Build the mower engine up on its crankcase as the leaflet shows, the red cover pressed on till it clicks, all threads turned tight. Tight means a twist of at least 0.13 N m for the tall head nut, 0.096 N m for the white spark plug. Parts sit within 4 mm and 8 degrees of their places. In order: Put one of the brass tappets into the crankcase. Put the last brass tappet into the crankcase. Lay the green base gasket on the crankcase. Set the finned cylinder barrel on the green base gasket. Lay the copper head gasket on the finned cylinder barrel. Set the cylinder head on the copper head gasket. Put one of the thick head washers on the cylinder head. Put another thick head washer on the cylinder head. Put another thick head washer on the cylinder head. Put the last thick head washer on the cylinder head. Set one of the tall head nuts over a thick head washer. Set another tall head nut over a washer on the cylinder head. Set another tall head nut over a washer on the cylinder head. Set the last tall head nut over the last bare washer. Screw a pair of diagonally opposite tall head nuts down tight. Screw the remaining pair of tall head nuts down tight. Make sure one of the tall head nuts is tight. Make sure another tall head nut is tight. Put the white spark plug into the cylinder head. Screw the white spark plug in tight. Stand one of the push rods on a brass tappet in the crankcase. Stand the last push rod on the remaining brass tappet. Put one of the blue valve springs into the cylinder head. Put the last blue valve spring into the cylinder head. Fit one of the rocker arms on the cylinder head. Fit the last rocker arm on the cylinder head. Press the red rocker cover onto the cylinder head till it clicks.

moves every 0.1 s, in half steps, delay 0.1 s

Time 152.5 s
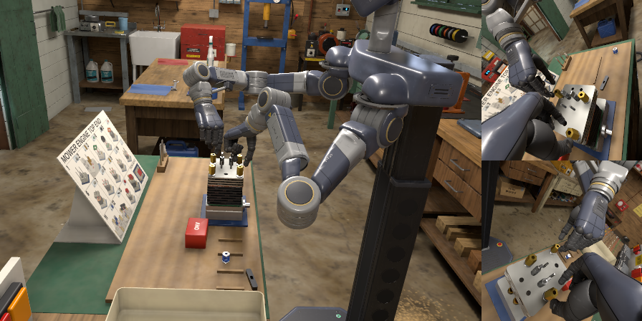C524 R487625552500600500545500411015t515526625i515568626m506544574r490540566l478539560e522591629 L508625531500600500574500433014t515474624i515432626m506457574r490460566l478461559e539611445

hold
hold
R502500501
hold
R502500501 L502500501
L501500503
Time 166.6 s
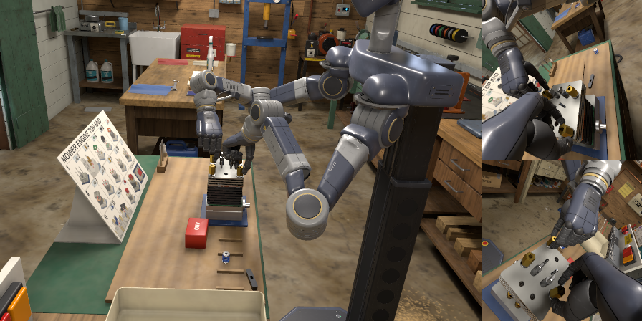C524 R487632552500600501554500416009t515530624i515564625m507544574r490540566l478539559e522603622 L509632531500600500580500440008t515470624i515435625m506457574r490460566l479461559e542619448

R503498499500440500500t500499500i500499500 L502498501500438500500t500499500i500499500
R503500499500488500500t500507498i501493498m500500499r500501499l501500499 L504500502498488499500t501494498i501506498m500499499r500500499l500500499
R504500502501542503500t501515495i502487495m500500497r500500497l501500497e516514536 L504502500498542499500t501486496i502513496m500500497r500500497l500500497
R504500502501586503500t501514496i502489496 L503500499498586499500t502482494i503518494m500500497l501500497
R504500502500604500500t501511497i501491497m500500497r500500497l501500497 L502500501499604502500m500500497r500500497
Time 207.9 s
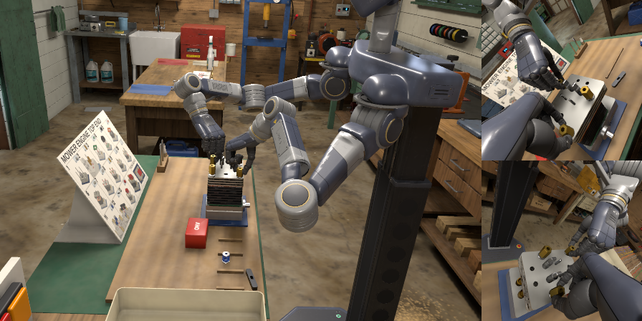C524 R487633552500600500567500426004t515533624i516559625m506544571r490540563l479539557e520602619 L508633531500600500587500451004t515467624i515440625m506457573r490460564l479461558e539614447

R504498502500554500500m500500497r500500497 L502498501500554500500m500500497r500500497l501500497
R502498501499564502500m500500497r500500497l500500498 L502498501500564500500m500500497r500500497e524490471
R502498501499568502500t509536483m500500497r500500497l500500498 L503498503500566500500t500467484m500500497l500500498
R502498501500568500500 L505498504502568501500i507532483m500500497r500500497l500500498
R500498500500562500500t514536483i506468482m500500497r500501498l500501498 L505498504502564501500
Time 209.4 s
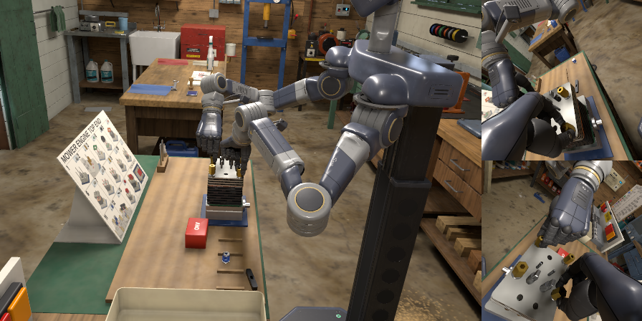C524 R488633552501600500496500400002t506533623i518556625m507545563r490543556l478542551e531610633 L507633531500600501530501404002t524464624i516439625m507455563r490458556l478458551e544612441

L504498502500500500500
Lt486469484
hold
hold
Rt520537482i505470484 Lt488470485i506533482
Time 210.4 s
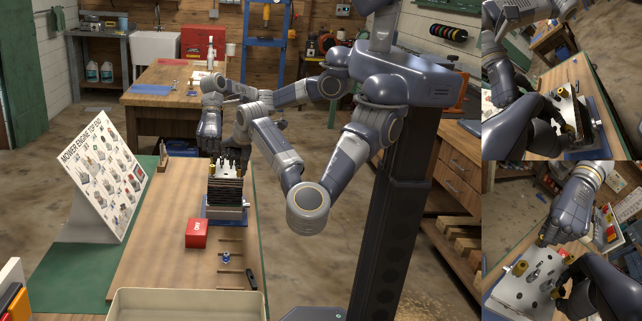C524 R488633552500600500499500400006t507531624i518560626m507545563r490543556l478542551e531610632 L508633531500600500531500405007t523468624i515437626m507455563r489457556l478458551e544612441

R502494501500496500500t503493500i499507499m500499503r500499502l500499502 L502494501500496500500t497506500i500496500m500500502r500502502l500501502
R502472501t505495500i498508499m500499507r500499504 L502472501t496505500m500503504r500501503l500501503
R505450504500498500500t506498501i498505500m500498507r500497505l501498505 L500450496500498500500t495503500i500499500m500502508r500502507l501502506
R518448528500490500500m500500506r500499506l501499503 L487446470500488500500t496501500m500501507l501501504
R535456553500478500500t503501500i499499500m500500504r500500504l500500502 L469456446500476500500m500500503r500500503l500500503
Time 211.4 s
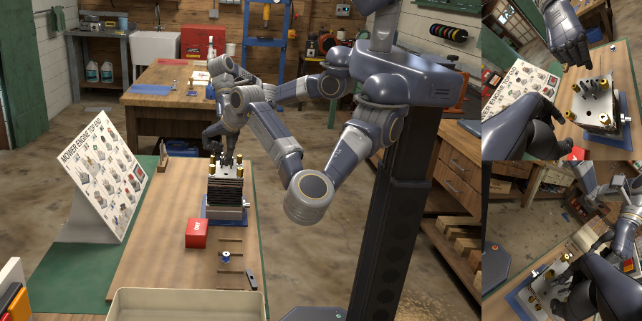C524 R505621559499600500537500407014t515526624i515567625m507543574r490541565l478540558e531606635 L491621525501600500567500426013t515473624i515433625m506458573r490460565l478460558e537602442

R520526465501488498500 L482526536499486502500m500499501l501500501
R514516484l501499501 L497516516
hold
hold
hold
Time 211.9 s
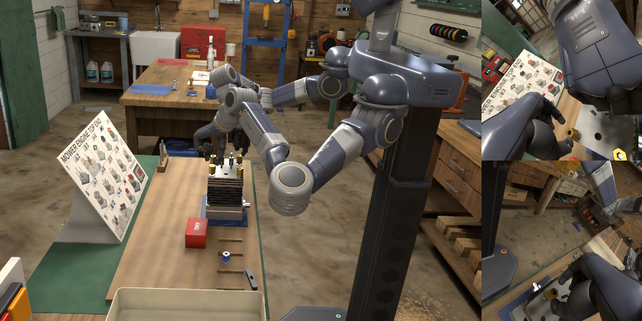C524 R508626552500600501545501411014t515526624i515567625m507543574r490541566l479539559e530608632 L487625531500600500574500433014t515473624i515433625m506457574r490460566l479460559e534603446

hold
hold
R500500500 L502500501
hold
hold
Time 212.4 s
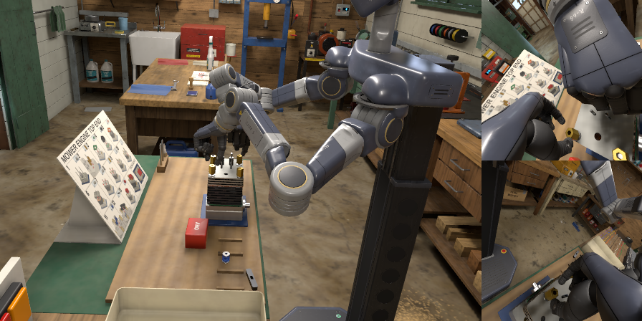C524 R508626553500600501545500410014t515526624i515567625m507543574r490541566l479539559e530608632 L487626531500600500574500433014t515473624i515433625m506457574r490460566l479460559e534603446

R502510501499498502500 L504510500
R503522499 L504522500
R503524499498500499500 L503524499
R502522501500494500500t500503500i500497500 L503520499499492502500t500497500i500503500
R502512501500458500500t500504500i500496500 L502512501500458500500i500504500
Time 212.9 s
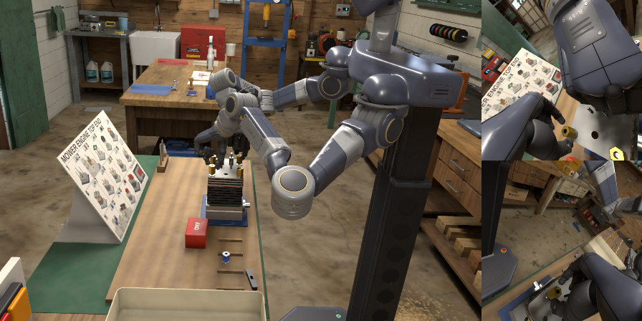C524 R508631552500600500547500412013t515527624i515567625m507543574r490541566l479539559e531611631 L487631531500600500576500435013t515473624i515433625m506457574r490460566l479460559e535606446

R503502499500426500500i500496500e458460461 L502504501500428500500t500497500i500504500
R501498498500446500500t500503500i500496500e466454478 L502500501499446502500t500497500i500504500
R502500501500490500500t500503500i500496500 L502498501499490502500i500504500
R504500502500542500500t500503500i500501500e520506533 L504498500500542500500t500497500
R504500502500582500500t501503499i501496499 L504498500500580500500i500504499e525492465
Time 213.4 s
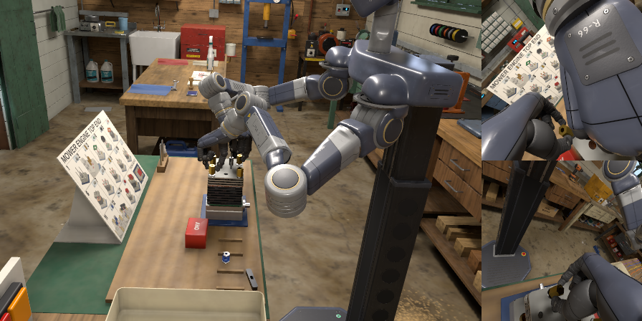C524 R508631552500600500565500424007t515531624i515563626m507543574r490541566l479539559e527606630 L487631531500600500587500452007t516469624i515437626m506457574r490460566l479460559e534606448

R504500502500594500500t501507498i501491497m500500497r500500497l500500498e554538551 L502498501500594500500t500491497i502512496m500500498r500500498l500500498e516482470
R502498501499594502500t501511497i502487496l501500497 L502498501500596500500t501484495i503519493m500500497r500500497
R502498501499596502500t502513496i502486495m500500497r500500497 L503498499502598501500t501483494i503519493m500500497l501500497
R502498501500598500500t502515495i503485495m500500497r500500497l501501498 L503498499502598501500t501483494i503520493m500500497r500500497
R502498501500598500500t502516494i503483493m500500497r500500497l500500498 L502498501500600500500m500500497r500500497l501500498
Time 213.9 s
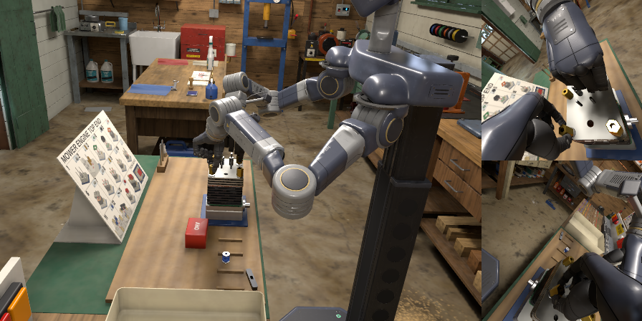C524 R508632553500600500488500401004t515533624i516561625m507543571r490540563l479539556e540614641 L487632531500600499525500403004t515467624i515439625m506457571r490460563l479460557e533604447

R503500499500600500500t502517494i503482493m500500497r500500497l500500498 L502498501500602500500m500500497l500500498e450474556
R503498499498588499500t501510497i501489496m500500499r500500499 L502498501502586501500t501489497i502512496m500500499l500500499
R503496499500550500500t500502500i500498500m500500501r500500501l500500501 L501498498502548501500t500498499i500501499m500500501r500500501l500500501
R503498499500500500500t501499500i500502500m500500502 L503498499500500500500t500501500i500498500m500500502
R503498499500446500500t500498500i500503500 L503498499498446499500t500502500i500497500e525510465
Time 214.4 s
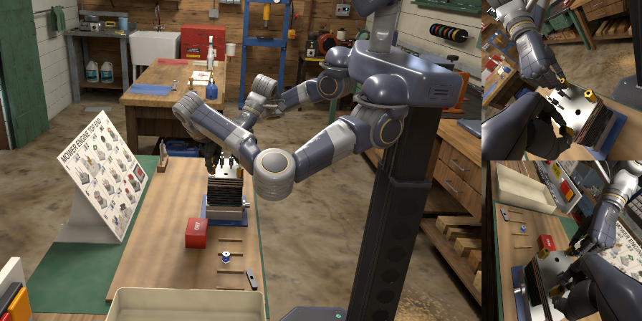C524 R508631552500600500431500428006t514532624i516562625m507543569r490540561l479540555e540615640 L487631531500600500461500408007t516469624i515438625m506456569r490460562l479460556e526600456

R502498501502410501500t500498500r500500501 L503498499500410500500t500503500i500496500
R500498500499400502500t500498500 L503498499500400500500
R501498498498400499500 L503498499500400500500t500501500m500500501r500500501l500500501
R500498500500398500500 L504500502500400500500t500501500m500500502r500500502l500500502e527536488
R502500501500396500500t500503500i499499500m499500505r500500504l500499504 L502500501501398503500t500498500i500503500m500500504r500500504l500501504e518572528
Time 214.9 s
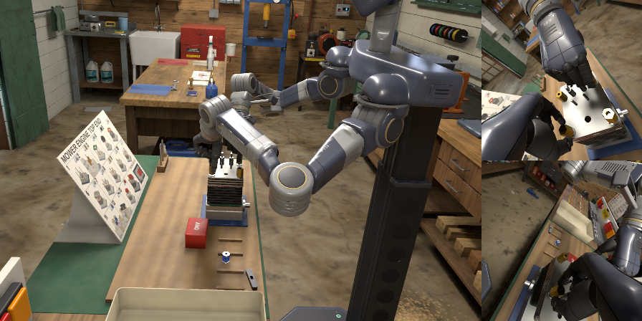C524 R508631552500600501515501401010t515529624i516564625m507543570r490540562l479540556e536610639 L488631531500600499548499413011t515472624i515434625m506456571r490460563l478460557e536606445

R502500501498396499500t500504500i499497500 L502498501499394502500t500496500i500504500
R502498501498400499500 L502498501500396500500i500505500
R503498499499434502500t500499500i500499500 L502498501500432500500t500497500
Rt500507498i501492498m500500499r500500499l501501499 L502498501500480500500t501496499i501505498r500500499l501500499
R503500499502532501500t501515495i503485495m500500497r500500497l501501497e513502524 L504500500498534499500t502488497i502512496m500500497r500500497l501499498
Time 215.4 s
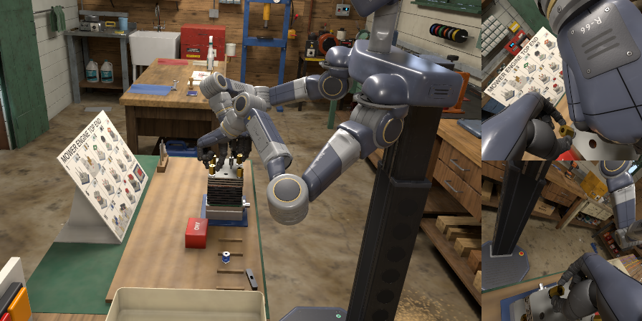C524 R508631552500600499574500433008t515531624i515563625m506543574r490540566l478539559e525605627 L487631531500600501593500464007t515470624i516438626m506456574r490460566l478461560e534613453

R502500501500580500500t501519493i503483493 L504500500498578499500t503481493i503518493l501500497
R504498502500600500500m500500497r500500497l501500497 L504500500500598500500t502482494m500500497r500500497l501500497
R502498501500604500500t503519494i502484494m500500497r500500497e555526554 L502500501500604500500i503519493m500500497r500500497
R502498501500604500500t505518494m500500497r500500497l500500498 L502498501500604500500m500500497r500500497l500500497
R502498501500602500500m500500497r500500497l500500498 L502500501502604501500m500500497r500500497
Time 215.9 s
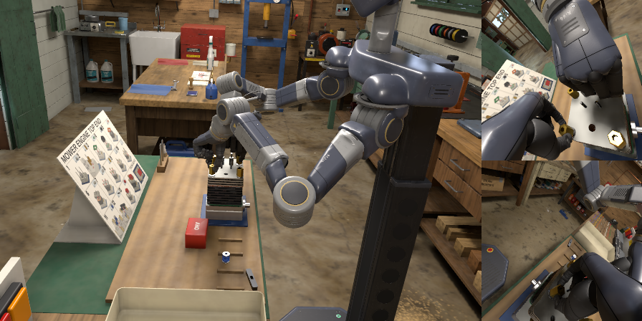C524 R508632552500600501505501400004t513533623i516561624m506544570r490540561l479539555e538611641 L487631531500600499541499409004t516467624i516439625m506456570r490460562l479461556e535610449

R503498499500602500500m500500497r500500497l500500498e523524508 L503500499502604501500t500483494i503518493m500500497r500500497l500500498
R503498499499604502500e507534484 L503500499500604500500m500500497r500499497l500499498
R501498498497582501500t502509498i501492498r500500499 L502498501500580500500t500491497i501509497m500500499r500500499l500500499
R501498498500540500500t499500500i500499500m500500502r500500501l500500501 L502498501502540501500t501500500i500501500m500500502r500500502l500500501
R503498499502512501500t500499500i500502500m500500502 Lt500501500i500498500
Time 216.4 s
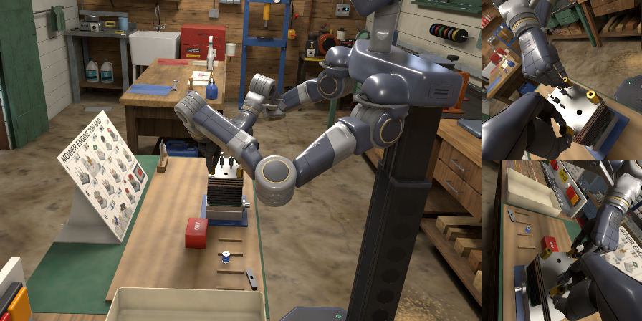C524 R508631552500600499429499430005t513532624i516561625m506544566r491540558l479539553e541617639 L487631531500600500458500409005t517468624i516440625m507456566r490460558l479461553e526604460

Rt501498500i500503500 Lt499502500i500497500
Lt499502500i500497500
R502500501i500501500
Ri500499500 L503500499t500501500m500500501r500500501l500500501
Rt501498500i500501500m500500502r500500502l500500502 Lt499502500i499498500m500500502r500500502l501501502
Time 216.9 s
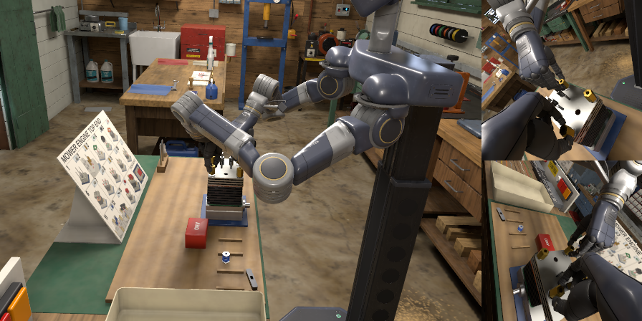C524 R508631552499600500427499432008t514530624i516564625m506544568r491540560l479540554e540617639 L487631531500600500457500410010t516471624i516435625m507456569r490460561l478461555e526604460

Rt501497500m500499503r500501503l500500504 Lr500499504l501501503
Ri499502500m500499503r500500504 L505498498m500500502
Rm500500502r499501503l501499502 Li500499500m500500502r500500502l500500502
Ri499501501m500500502r499500502l500500502 Lm499500502r500500502
Rm500500502r500500502 Lm499500502l500500501
Rl500500501 Lm500500502l500500501
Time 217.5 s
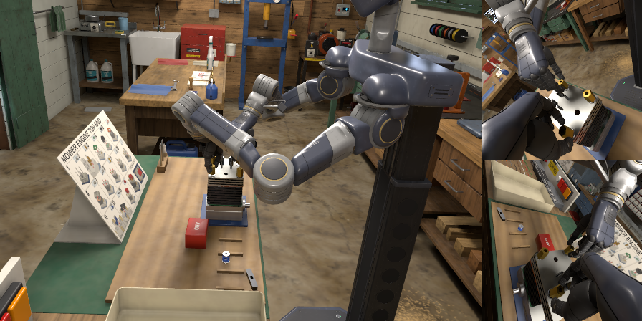C524 R508631552499600500427499432012t514527624i515567626m506542573r490540565l478539559e540617639 L488631531500600500457500410013t516473624i515433625m506456573r490460566l479462558e526604459

R503498499500492500500m500501501 L503500499500494500500
R503500499500456500500m500501501r500500501 L503500499498458499500m500500501l500499501
R502500501500416500500 L503500499498416499500
R502498501500398500500 L503498499500396500500e548530447
R503498499500392500500 L503498499501392503500
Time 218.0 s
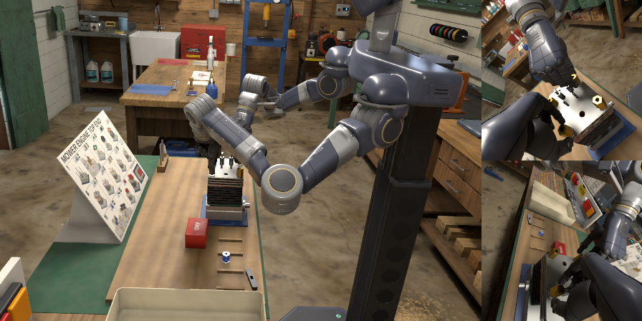C524 R508632553500600501472500404012t514527624i515566626m507543574r490540566l478539559e541614641 L488632531500600499509499400013t516473624i515433625m506456574r490460566l479461560e533609451

R501498498498392499500 L502498501502394501500e533536486
R500498500498396499500t500501501i500496500 L504498502502396501500t499499500i500502500e517540510
R502498501500396500500t501504501i501494500 L502500501500396500500t499496500i500504500
R503498499500398500500 L502500501500398500500i500504500
R503498499500428500500t500502499i500497499 L502498501500428500500t500496500i500505500
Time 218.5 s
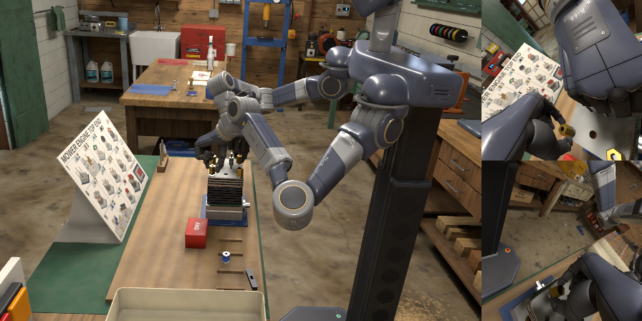C524 R508631552500600500571500430009t515530625i515563626m506543574r490540566l478539559e527607629 L488631531500600501591501459009t515470624i515435626m506456574r490460566l479461560e536616453

R502500501499474502500t500507498i501491497m500500499r500500499 Lt501500500i500502500
R502500501499528502500t501514496i503485495m500500497r500500497l501500497 L504500502498528499500t501493498i501508498m500500499r500500499l500500499
R504500502500576500500t502518494i504480493e539522549 L505500502498576499500t501485495i502515495m500500497r500500497l500500497
R503500503500600500500t502518494i503480493m500500497r500500497 L504500500500598500500t501482494i503519493l501500497
R503500503500604500500t503519493i502480492m500500497r500500497l501500497 L504500500500604500500m500500497r500500497
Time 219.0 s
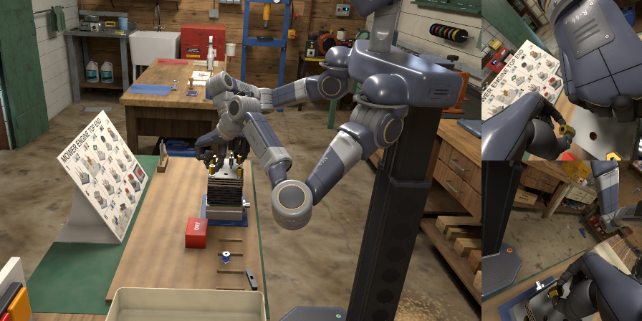C524 R508632552500600500527500404005t514532624i516561625m507544570r490540563l479539556e533610635 L488632531500600500560500420005t514467623i515438625m506456571r491460563l479461557e538615450

R504498502500606500500t503518494m500500497r500500497e550524545 L504498500500606500500t502483495i503520493m500500497r500500497l501499498
R502500501500608500500m500500497r500500497l500500498 L502498501500608500500m500500497l500500498
R502500501500608500500m500500497r500500497l500500498 L503498499500608500500m500500497r499500497l500500498
R504500500499604502500e509528484 L503498499501606498500t504483494i503519493m500500497l500500498
R503498499499582502500t501509497i502490497r500500499e499534469 L504498502501582498500t502491497i502510497m500500499r500500499l500500499
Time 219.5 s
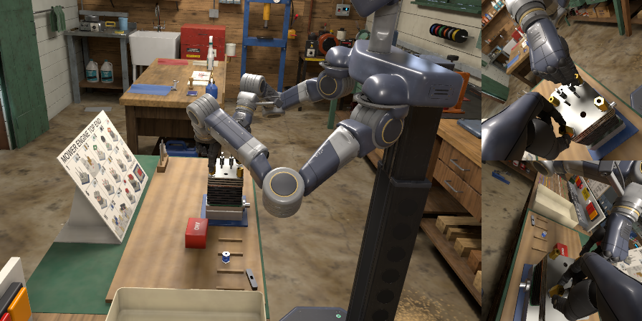C524 R508632552500600500435500424005t515532624i515561625m507544566r491540558l479539553e542616640 L487632531500600500466500406005t514467624i515438625m506456566r490460559l479460554e528607457

R503498499499542502500t499500500i500499500m500500502r500500502l500500501 L504498502502540501500t501500500i500501500m500500502r501500502l500500501
R504498500500488500500t500499500i500502500m500500502r500500502 L504498500501486503500t500501500i500498500m500500502
R504500500502432501500t500498500i500503500 L503500499500432500500t500502500i500497500r500500501e534526460
R503500499502402501500t500497500i500503500 L503500499500400500500t500502500i500496500
R500498500500392500500 L503500499500392500500i500497500
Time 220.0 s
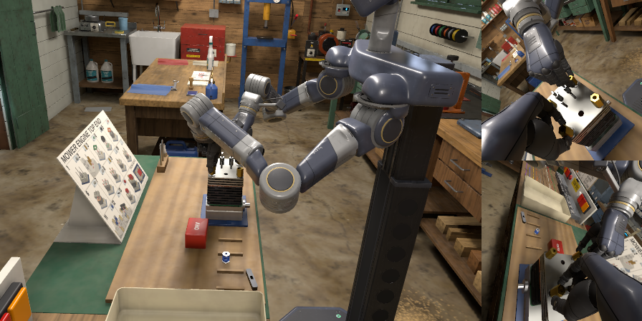C524 R508632553500600501464501407010t515529624i516564626m507544568r491540560l479539554e542616640 L488632531500600500500500400010t514470624i516435625m506456568r491460561l479460555e532610453

R500498500498392499500i499502500 L503498499500392500500t501502500m500500502r500500502l500500502
R500498500498394499500m500500502r500500502l500500502 L502498501500394500500t501502500l500500503e522530495
R503498499498394499500t500505500i500495500m499500506r499500506l500500506 L502498501502394501500t501496500i500504500m500501505r499500505l500501504e507530519
R503498499500392500500 L504500502500394500500
R503498499499414502500e451454453 L502498501500414500500i500505500
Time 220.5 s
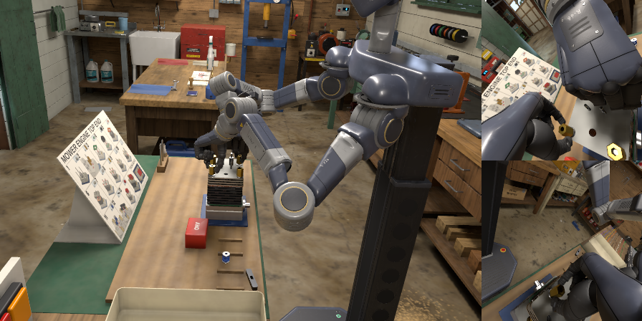C524 R508632553500600500561500421007t515531624i515563626m506543573r490540565l479539559e528608630 L488632531500600500585500447007t515469624i516436626m507457573r490460565l478461559e537617453

R503498499497458501500t500503499i501495498m500500501e474462484 L502498501499456502500t501499500i500502499
R502500501500510500500t500511497i502488496m500500498r500501498l500500498 L504500500497510501500t501492498i501508497m500499499r500499498l501499499
R502500501502564501500t501518494i503482493m500500497r500500497l501500497e532514545 L504500500498562499500t502485495i502515495m500500497r500500497l501500497
R504500502502596501500t501518494i503481493m500500497r500500497 L503500499500594500500t502483494i503518494l501500497
R502500501500606500500t503518494i503481493m500500497r500500497l501501497e559542553 L503498499500606500500t501483494i503519494m500500497r500500497l501500497
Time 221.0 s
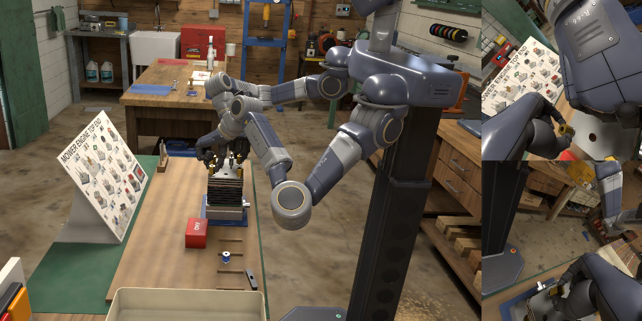C524 R508632552500600501542501409004t514533624i516560625m506544571r490540563l479539557e531607636 L488632531500600499572500430003t516466623i516438625m507457571r490460563l479461557e538617451

R502498501498608499500m500500497r500500497 L502498501500608500500i503519493m500500497r500500497
R502498501499606502500m500500497r500500497l500500498 L502498501501608498500m500500497r500500497l500500498
R502500501499602502500m500500497r500501497l500500498 L502498501501606498500m500500497r500500497l500500498
R502500501500602500500e512522497 L504498500503604499500
R502498501500592500500t503512496i502488496r500500499 L504498500502590501500t500489496i502512496
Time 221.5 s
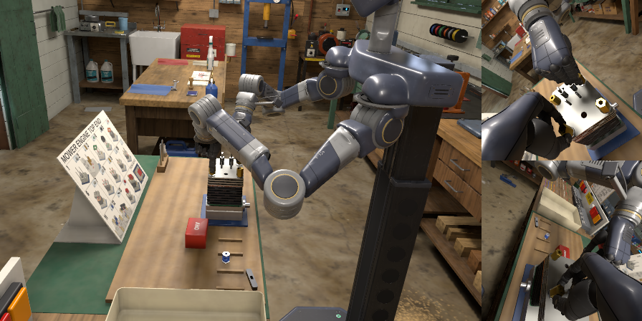C524 R508632552500600500446500416004t514533624i516560625m506544567r490541559l479540554e541614642 L488632531500600500479500402004t515466624i515439625m507456567r490460559l479461554e529609457

R502498501499554502500t500503499i500497499m500500501r500499501l500500501 L504498502500552500500t500497499i500503499m500500501r500500501l500500501
R503498499499506502500t500499500i500501500 L504498502500506500500t501501500i500499500
R504500500500450500500t500498500i500503500r500500501 L504498500499450502500t501501500i500497500
R502500501501412498500t500497500i500503500 L503500499499410502500t501502500i500496500e544534452
R502498501500398500500i500503500 L503500499500398500500
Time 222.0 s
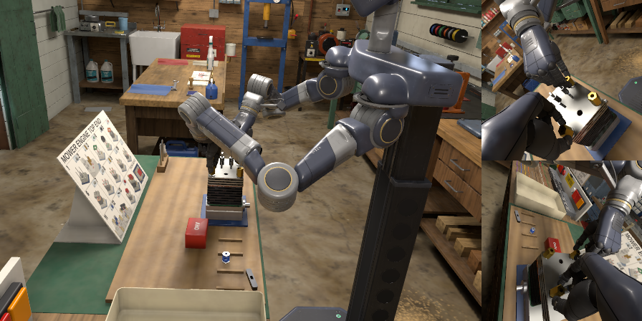C524 R508632553500600501465501406010t514529624i516565625m506544568r490540560l478540554e542614642 L488632531500600499502499400009t516470624i515435625m507456568r490460560l478461554e531610455

R501496498499396502500 L503498499502396501500
R501498498498396499500t500499500 L502498501502396501500t500501500m500500501r500500501
R500498500498396499500t501503500i499497500m500499507r500500506l501499505 L502498501500396500500t499497500i500501500m499500506r500500506l501500505
R502498501499396502500t502505500i500496500 L502498501500396500500i500503500
R503500499499398502500t501504500i500495500m500500505e442462438 L502498501500400500500l500500504e479498528
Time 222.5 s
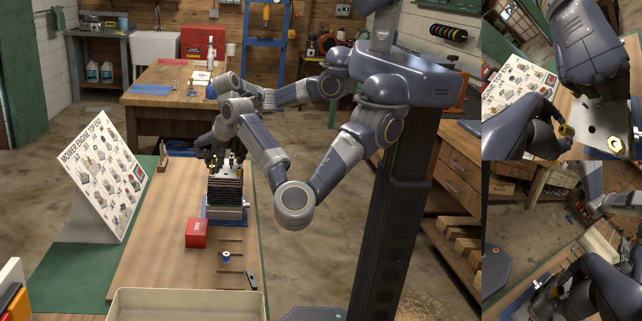C524 R508632553500600500552500415008t515531624i515564626m506543573r490540565l479539559e530608633 L488632531500600500579500439008t515469624i516435625m506457573r490460565l479461558e537617452

R503500499500432500500t501503500i501495499m500501501 L502498501502432501500t500501500i500503500
R502498501500480500500t500511497i502488496m500500498r500501498l500501498 L502498501499478502500t501495499i501505499r500499500
R502500501500534500500t501518494i503482493m500500497r500500497l500500497 L503500499498534499500t501487496i501511496m500500497r500500497l500500497
R502500501502580501500t501519493i503482493m500500497r500500497l501500497e542526552 L504500500498580499500t502480493i502517494l501500497
R502500501502600501500t501520493i503481493m500500497r500500497l501500498 L503500499500598500500m500500497r500500497
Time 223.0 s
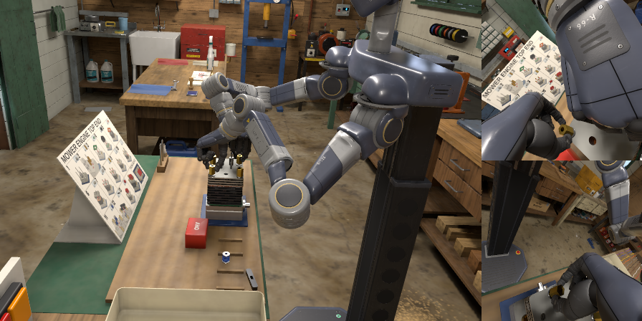C524 R508632552500600500552500415004t514533624i516561625m506544571r490540563l479539557e530607633 L488632531500600500579500439005t515466623i515437625m506456571r490460564l479461557e537616451

R502498501500602500500t503519494m500500497r500500497l501501498 L503500499500604500500i503517494m500500497r500500497l501499498
R502498501499602502500m500500497r500500497l500500498e550520545 L502498501500604500500m500500497r500500497l501499498
R502500501499604502500t505519494m500500497r500500497l500500498 L502498501500604500500t502484495m500500497r500500497l500500498
R502500501498604499500e526524510 L502498501503604499500m500500497r500500497l500500498
R502500501498602499500t506519493m500500497r500501497l500501498e508534482 L502500501503604499500
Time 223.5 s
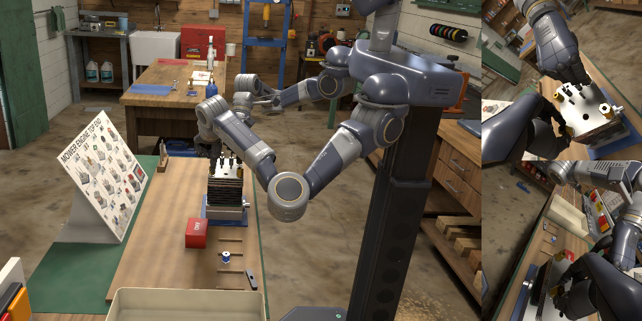C524 R508632552500600500458500409004t512533624i516561625m507544567r490540559l479540554e542614642 L488632531500600500493500400004t514466624i516438624m506456567r490460560l479460554e531610454

R500498500500580500500t503510497i501491497m500500499r500500499l500500499 L502498501502580501500t502491498i501508498r500500499
R500498500500540500500t500499500i500499500m500500501r500500501l500500501 L504498502500540500500t501500500i500499500m500500502r500500501l500500501
R503498499500512500500t500499500i500502500m500500502 L504498502500512500500t500501499i500498500m500500502
Rt500498500i500503500 Lt500501499i500497500r500500501
Rt500497500i500504500 L503500499499500502500
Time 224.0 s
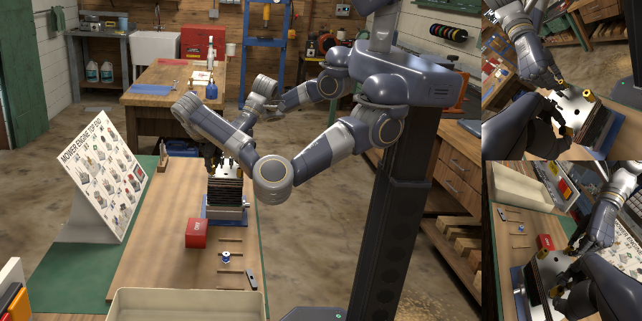C524 R508632552500600499427500431008t512531624i516563625m507544567r490540559l479540554e541617639 L488632531500600501456501410009t514470624i516436625m506456568r491460560l478460554e526605460

Li499500500
R502500501t501497500i500501500m500500502r500500502l500500502 Li500502500
R502500501502476501500t502498500i499501500r500500503l501499503 L502500501500476500500t500499500
R502500501502434501500m500501503r500500504l501498503 L502500501500434500500
R503498499500406500500m500501503r500500504l500499503 L503498499500404500500t500498500e546532448
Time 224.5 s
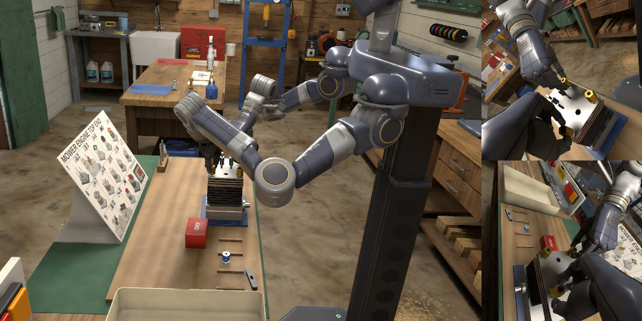C524 R508632553500600501453501411013t514527624i515566625m507544570r491540563l479538557e542616641 L487632531500600500488500401008t514469624i516436625m506456568r491460560l479460554e529609457

R503498499498396499500t501500500m500500502r500500502l500500502 L503498497500394500500
R503498499498392499500m500500502r499500502 L504498500500392500500t500499500
R500498500497392501500l500501501 L502498501502394501500e527530495
R500498500497394501500t500504500i500496500m499499503 L500498500502394501500t501497499i500503499m500500506r499499506l500501505e511534518
R502500501500394500500r500500501l500500501 L503500499500392500500t502490497i501511497m500500504r499499503l500501503
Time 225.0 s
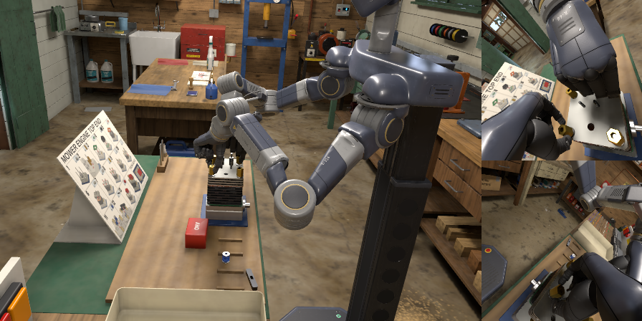C524 R508632553500600500542500409012t515528624i515566625m506544573r490540566l479539559e532609634 L488632531500600500571500430007t514468623i516436625m506457569r490460562l478460556e538617451

R503500499500410500500t500504500i500496500m500500501 L503500499500410500500t502483495i502517495m500500499r500499499l500499499
R503498499500454500500t500504500i499500500 L502498501500452500500t502484495i502516495l501499497
R502498501499506502500t501505498i501494498m500500499r500500499l500500499 L502498501498504499500t502484495m500500497r500500497
R504500502501558503500t501512496i502486496m500500497r500500497l501500497e528514539 L503500499497558501500i503516494m500500497r500500497l501499498
R504500502502592501500t502515495i503483494 L503500499500592500500t502483494m500500497l500499498
